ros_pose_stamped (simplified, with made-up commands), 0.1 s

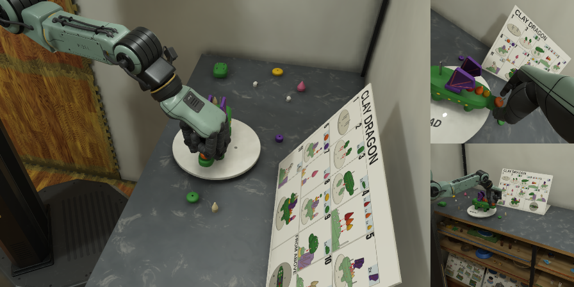R 437 -404 104, 0 0 -100, 73 -68 0, 20, tips 20 29 149, 20 83 150, 8 52 87, -13 49 77. Base. Camera 251 -992 715, 24 68 -69, 94 -34 -1
pose: {position: {x: 0.4369, y: -0.4035, z: 0.1038}, orientation: {x: -0.918, y: -0.398, z: 0.000, w: 0.000}}
gripper: {position: 0.0202}
thumb: {thumb_x: 0.0200, thumb_y: 0.0285, thumb_z: 0.1489}
index: {index_x: 0.0198, index_y: 0.0834, index_z: 0.1501}
middle: {middle_x: 0.0084, middle_y: 0.0522, middle_z: 0.0870}
ring: {ring_x: -0.0134, ring_y: 0.0495, ring_z: 0.0769}
base: {forward: 0.0000, left: 0.0000, turn_left: 0.000}

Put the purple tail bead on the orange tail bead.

pose: {position: {x: 0.4369, y: -0.4035, z: 0.1040}, orientation: {x: -0.918, y: -0.398, z: 0.000, w: 0.000}}
gripper: {position: 0.0203}
thumb: {thumb_x: 0.0202, thumb_y: 0.0284, thumb_z: 0.1489}
index: {index_x: 0.0197, index_y: 0.0839, index_z: 0.1500}
middle: {middle_x: 0.0074, middle_y: 0.0522, middle_z: 0.0890}
ring: {ring_x: -0.0134, ring_y: 0.0485, ring_z: 0.0799}
